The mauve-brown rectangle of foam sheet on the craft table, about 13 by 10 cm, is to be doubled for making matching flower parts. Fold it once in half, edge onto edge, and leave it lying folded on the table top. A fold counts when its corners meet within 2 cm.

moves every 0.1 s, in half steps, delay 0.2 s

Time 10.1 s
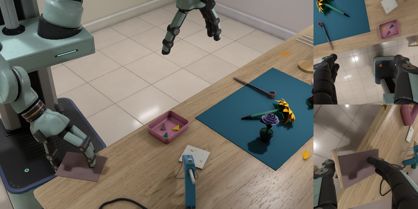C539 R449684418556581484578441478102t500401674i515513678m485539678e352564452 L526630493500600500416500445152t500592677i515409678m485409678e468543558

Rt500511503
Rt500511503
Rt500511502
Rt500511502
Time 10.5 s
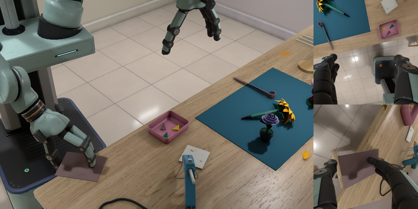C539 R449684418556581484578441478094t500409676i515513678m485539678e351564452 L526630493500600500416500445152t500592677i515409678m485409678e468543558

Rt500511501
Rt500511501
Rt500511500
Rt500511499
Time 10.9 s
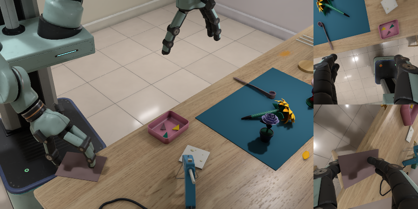C539 R449684418556581484578441478079t500424679i515513678m485539678e351564452 L526630493500600500416500445152t500592677i515409678m485409678e468543558

Rt500510499
Rt500510498
Rt500510498
hold
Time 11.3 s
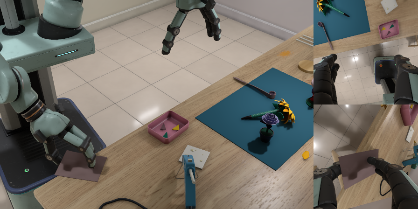C539 R449684418556581484578441478065t500438679i515513678m485539678e351564452 L526630493500600500416500445152t500592677i515409678m485409678e468543558

hold
R500500500500498500500
R501500498501496502500
R501500498501496504500
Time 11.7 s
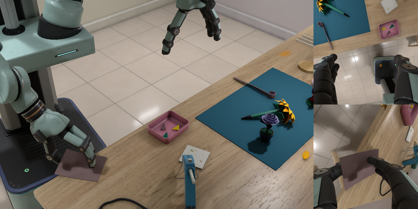C539 R449684418556581484578441478056t500447677i515513678m485539678e351564452 L526630493500600500416500445152t500592677i515409678m485409678e468543558

R502500499500496506500
R502500499502496507500
R502500499504496509500
R502500499503498511500
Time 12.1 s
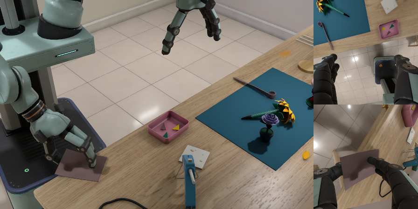C539 R449683418555583486580444480056t500448677i515513678m485539678e350565451 L526630493500600500416500445152t500592677i515409678m485409678e468543558

R502498499502498515500
R505498497504498522500
R507498496506498531500
R509498496508498538500
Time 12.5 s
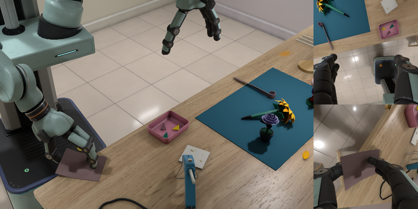C539 R449683418548587489585451481056t500448677i515514678m485539678e351567450 L526630493500600500416500445152t500592677i515409678m485409678e468543558

R509498496507498541500e584520528
R509498496507498541500e597526538
R509500496508498540500e603538541 L500500500
R509500496506496539500e600550543
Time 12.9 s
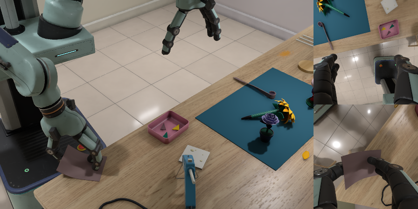C539 R450682417526597495595474481056t500448677i515513678m485539678e363570453 L526630493500600500416500445152t500592677i515409678m485409678e468543558

R512498495496484536500e590550542
R512498495485470531500
R510498493480458526500
R511498491479450523500
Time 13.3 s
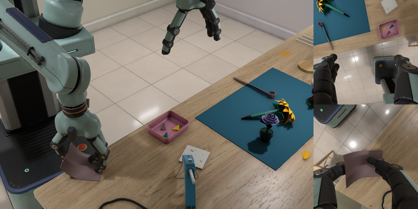C539 R452681417499600499599501486055t500448677i515512678m485539678e382579461 L526630493500600500416500445152t500592677i515409678m485409678e468543558

R509500490478446519500
R509500490477444514500
R505500489478442513500
R503500488478442511500
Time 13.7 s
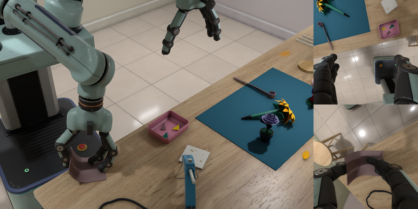C539 R454680414487597482597517518054t500448677i515512677m485537677e391581468 L526630493500600500416500445152t500592677i515409678m485409678e468543558

R501500488478444506500
R499500489478446504500
R498500491478452504500
R497500495479458502500
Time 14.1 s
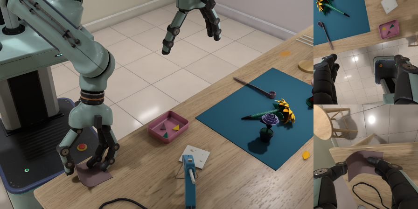C539 R455680412492592462581528552054t500448677i515512677m485537678e390574473 L526630493500600500416500445152t500592677i515409678m485409678e469543558

R497500497480466498500
R494500498480474497500
R496502501488484499500
hold
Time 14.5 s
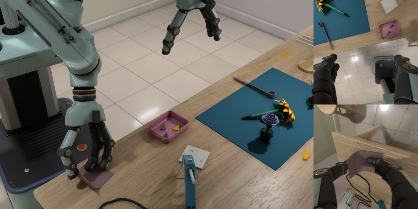C539 R455679410505585448561539569054t500448677i515512678m485538678e387566477 L526630493500600500416500445152t500592677i515409678m485409678e469543558

R501502498
hold
hold
Rt500506500
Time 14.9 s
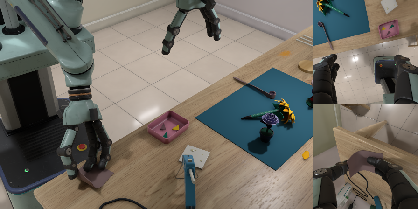C539 R454679410509582444556542571054t500448677i515512678m485537678e388564480 L526630493500600500416500445152t500592677i515409678m485409678e469543558

Rt500517501
hold
Rt500515501
Rt500516500
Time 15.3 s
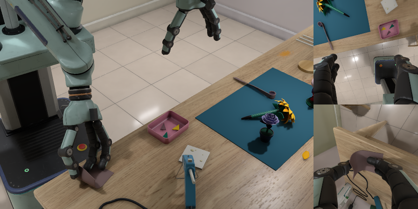C539 R454679410509582444556542571044t500458677i515512678m485537678e388564480 L526630493500600500416500445152t500592677i515409678m485409678e468543558

Rt500516499
Rt500514498
hold
hold
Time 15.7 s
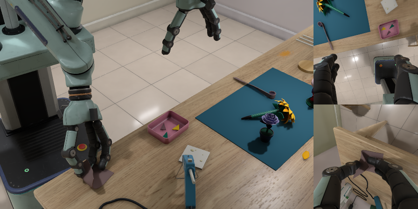C539 R454679410509582444556542571026t500476677i515512678m485538678e388564480 L526630493500600500416500445152t500592677i515409678m485409678e468543558

Rt500502500
hold
hold
hold
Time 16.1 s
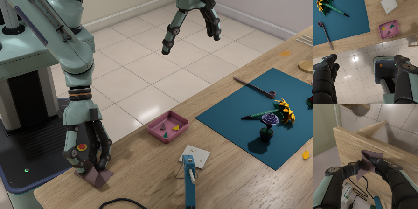C539 R454679410509582444556542571020t500482676i515512678m485538678e388564480 L526630493500600500416500445152t500592677i515409678m485409678e468543558

R503498497505504512500
R508496494510508524500
R512496495515510527500
R509496496517510528500
R509496498515510527500
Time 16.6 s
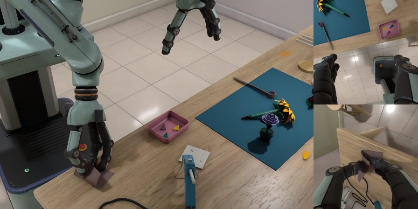C539 R455678409499585448554545571020t500482676i515512678m485538678e389568478 L526630493500600500416500445152t500592677i515409678m485409678e468543558

R509496498514508525500
R507496498512508522500
R505496497511508520500
R505498497508506517500
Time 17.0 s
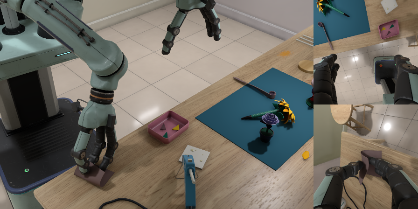C539 R456677409479589458550546573021t500482676i515512678m485538678e396581476 L526630493500600500416500445152t500592677i515409678m485409678e468543558

R504498499506504514500
R504498501504502507500
R502500501
hold
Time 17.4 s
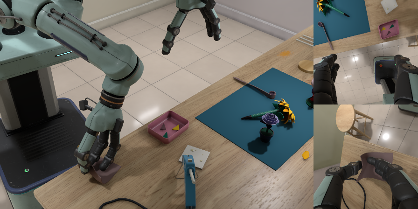C539 R457677409468588465548547574021t500482676i515512678m485538678e403597476 L526630493500600500416500445152t500592677i515409678m485409678e468543558

hold
Ri500509499
Ri500508499
Ri500509499
Ri500512501
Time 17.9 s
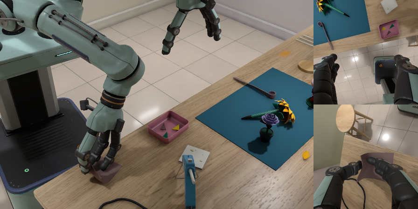C539 R457677409468588465548547574022t500482676i515514678m485539678e404598476 L526630493500600500416500445152t500592677i515409678m485409678e468543558

Ri500513501
Ri500513501
Ri500511500
hold
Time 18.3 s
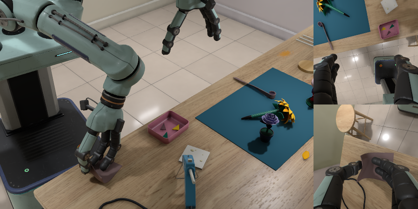C539 R457677409468588465548547574028t500482676i515527678m485539678e404598476 L526630493500600500416500445152t500592677i515409678m485409678e468543558

Ri500504500
hold
hold
R498502499501500498500
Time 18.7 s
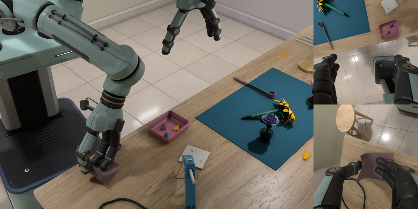C539 R457677409468588465548547574034t500482677i515538678m485539678e404598476 L526630493500600500416500445152t500592677i515409678m485409678e468543558

R497504497504498495500
R495506495507498490500
R493506494509496484500
R491508493511496482500
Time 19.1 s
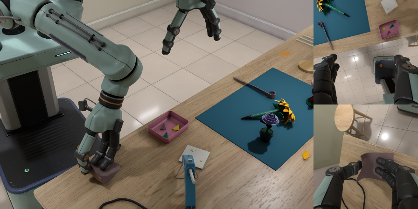C539 R457677409470589467548544576034t500482677i515538678m485538678e403596475 L526630493500600500416500445152t500592677i515409678m485409678e468543558

R491508493514496481500
R491510493516498480500
R491510493519498478500
R492510492519498478500
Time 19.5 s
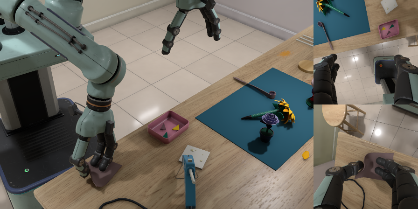C539 R456678408484595474551531580033t500482677i515538678m485538678e395587469 L526630493500600500416500445152t500592677i515409678m485409678e469543558

R492510492519498478500
R494510492517500482500
R495510495515500483500
R497508495512500487500
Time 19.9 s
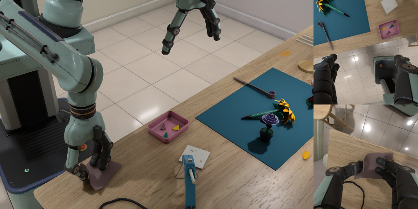C539 R455680407499599487554511583034t500482677i515538677m485539678e385583461 L526630493500600500416500445152t500592677i515409678m485409678e468543558

R497506497507500491500
R499504498503500497500
hold
hold
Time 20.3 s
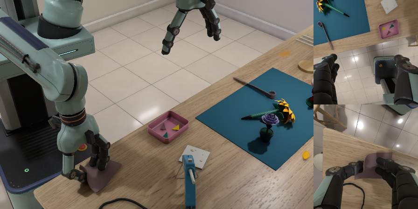C539 R454681406507600495554500584034t500482677i515538677m485539678e379583455 L526630493500600500416500445152t500592677i515409678m485409678e468543558

Rt500488500
Rt500483502
Rt500482502
Rt500481501
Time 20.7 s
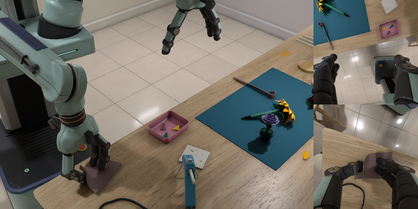C539 R454681406507600496554500584039t500476677i515538677m485539678e378584455 L526630493500600500416500445152t500592677i515409678m485409678e468543558

Rt500482500
Rt500482499
Rt500483498
Rt500490498
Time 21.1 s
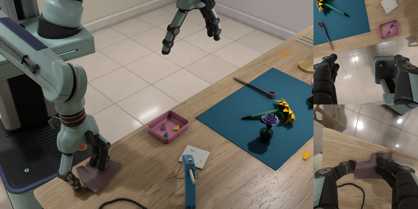C539 R454681406507600495554500584062t500453678i515538677m485539678e378584455 L526630493500600500416500445152t500592677i515409678m485409678e468543558

Rt500497499
Rt500502500
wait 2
R500498500
R500492500
R502484501
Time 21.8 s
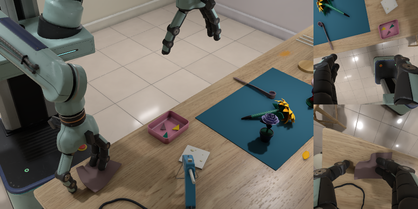C539 R454681406507600496554500584072t500444677i515538677m485539678e378584455 L526630493500600500416500445152t500592677i515409678m485409678e468543558

R506476502500498500500
R513474506499494502500
R520476510498492506500
R529486514496492507500
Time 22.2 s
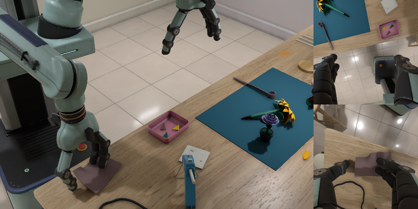C539 R455678406507600495554500584072t500444677i515538678m485539678e378582456 L526630493500600500416500445152t500592677i515409678m485409678e468543558

R533494515496490507500
R527500514498492506500
R518504509499494504500
R510504503
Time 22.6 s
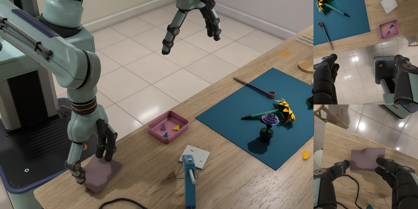C539 R460674409503600494548504587072t500444677i515538678m485539678e385585460 L526630493500600500416500445152t500592677i515409678m485409678e468543558

hold
R500500500
hold
Rt500488500i500489500
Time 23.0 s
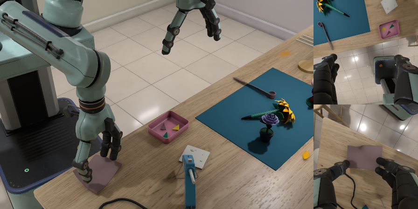C539 R463675410501600494546505589072t500444677i515538678m485539678e388588461 L526630493500600500416500445152t500592677i515409678m485409678e468543558

Rt500500502i500493502
Rt500500502i500492502
Rt500501502i500491501
Rt500497502i500489500
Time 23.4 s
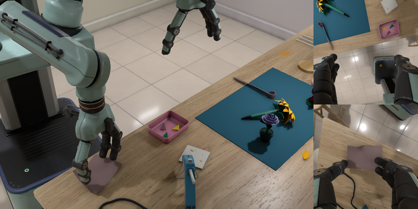C539 R463675410502600493546505589075t500438677i515532678m485539678e388588461 L526630493500600500416500445152t500592677i515409678m485409678e468543558

Rt500496501i500488499
Rt500495501i500488498
Rt500494501
Rt500494501i500495499
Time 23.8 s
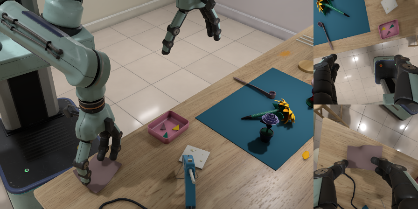C539 R463675410502600493546505589070t500438680i515521679m485539678e388588461 L526630493500600500416500445152t500592677i515409678m485409678e468543558

Rt500494500
Rt500493500
Rt500493499
Rt500493499
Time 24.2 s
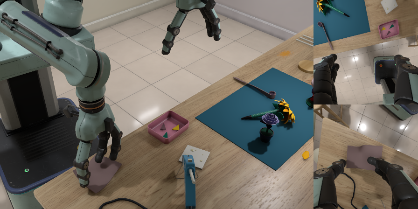C539 R463675410502600493546505589073t500431681i515513678m485539678e388588461 L526630493500600500416500445152t500592677i515409678m485409678e468543558

R500502500t500493499
R500512500
R500522500t500495499
R500524500t500495499
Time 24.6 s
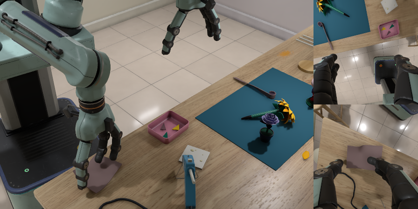C539 R463675410502600493546505589081t500422680i515513678m485539678e388588461 L526630493500600500416500445152t500592677i515409678m485409678e468543558

R500520500t500495499
R498516499t500495499
R498512499t500495499
Rt500495499
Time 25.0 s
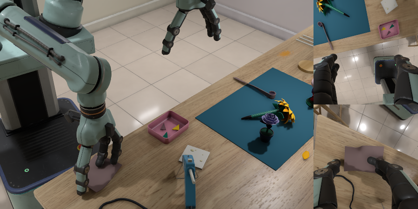C539 R463680410502600493546505589088t500415678i515513678m485539678e388590460 L526630493500600500416500445152t500592677i515409678m485409678e468543558

Rt500494498
Rt500493497
Rt500493497
hold
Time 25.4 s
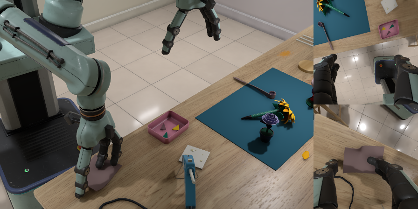C539 R463681410502600494546505589094t500409677i515513678m485539678e388590460 L526630493500600500416500445152t500592677i515409678m485409678e468543558

Rt500496498
R498504501500508500500t500498499
R495504503499516502500t500499500
R495504505498524501500
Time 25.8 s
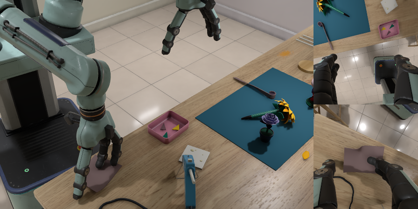C539 R463681410502600494546505589102t500402674i515513678m485539678e388590460 L526630493500600500416500445152t500592677i515409678m485409678e468543558

R492504506498530501500
R490504507500538500500t500502501
R487504509500546500500
R485504508499552502500
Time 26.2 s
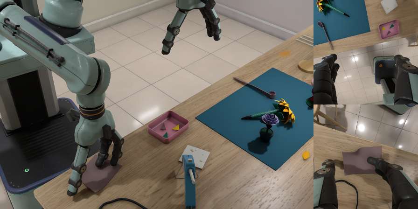C539 R462681411501600493560505580103t500400674i515513678m485539678e388588461 L526630493500600500416500445152t500592677i515409678m485409678e468543558

R485504510499556502500
R483504510499558502500t500499499
R481504509501558502500
R481504509501558502500
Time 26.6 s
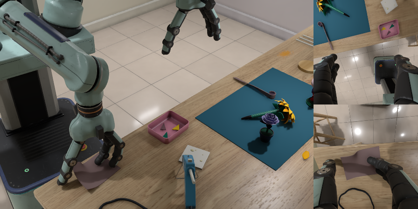C539 R459681413499600493584504554102t500402675i515513678m485540678e387585462 L526630493500600500416500445152t500592677i515409678m485409678e468543558

R483504510499558502500
R481504509499554502500t500499500
R481504507501550502500
R484504506501542502500
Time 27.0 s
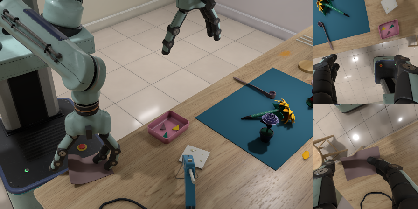C539 R456681415496600495599504514103t500401674i515513678m485541678e387582464 L526630493500600500416500445152t500592677i515409678m485409678e468543558

R488504507499536502500t500501500
R488504505499528502500
R491504504502522501500t500501500
R491506502505512495500t500499500
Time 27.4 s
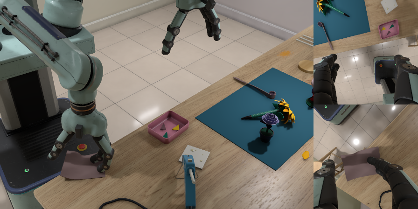C539 R453681417495600496598504483103t500401674i515513678m485540678e387579465 L526630493500600500416500445152t500592677i515409678m485409678e468543558

R490508499506504487500t500499500
R488508499502500478500t500500501e441470467
R487510501495500472500t500502501e421460461
R487510501491500466500m500499500e413458463
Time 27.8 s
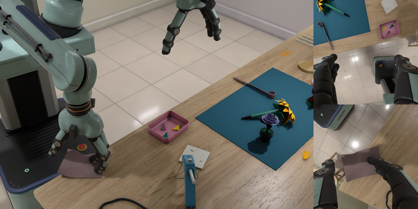C539 R452681417500600498596500473104t500400674i515513678m485540678e384577464 L526630493500600500416500445152t500592677i515409678m485409678e469543558

R489510503489500464500t500502500e412464465
R489512503490500462500t500501500e416474466
R489512503490500462500t500499499e422482468
R489512501490500462500t500497499e431490472
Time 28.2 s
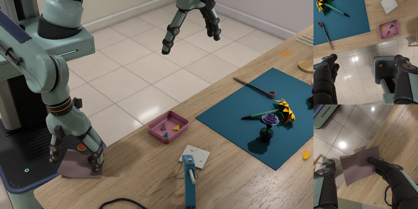C539 R450682417523597493594476474101t500403675i515513677m485539678e366568456 L526630493500600500416500445152t500592677i515409678m485409678e468543558

R491510502491500464500e449494482
R493508502494500469500t500499500
R497506503496500478500t500501500
hold
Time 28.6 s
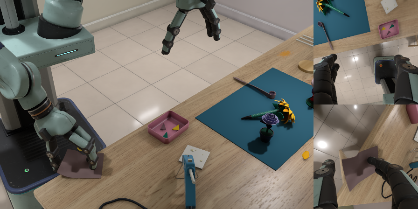C539 R449683417548586486583450477103t500401674i515513678m485539678e352565451 L526630493500600500416500445152t500592677i515409678m485409678e469543558

R499502502499500498500t500501500
hold
Rt500499500
R500498500
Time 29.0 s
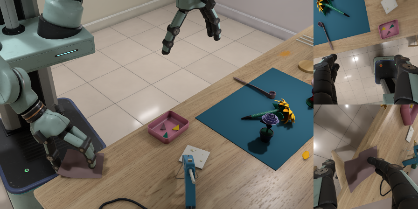C539 R449684418557581484578441478102t500402674i515513678m485539678e351565451 L526630493500600500416500445152t500592677i515409678m485409678e468543558

R500490500
R501486498500494500500t500501500
R499488496500484500500
R497494489500476500500
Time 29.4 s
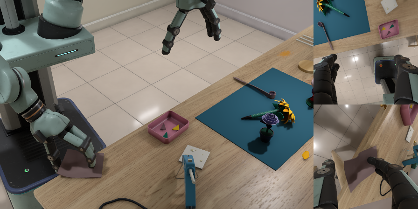C539 R449683418557581484578441478103t500401674i515513678m485539678e351564451 L526630493500600500416500445152t500592677i515409678m485409678e468543558

R498496485500470500500t500499500e436564445
R498500485500470500500
R499506489501478498500
R500512494501488498500t500502501
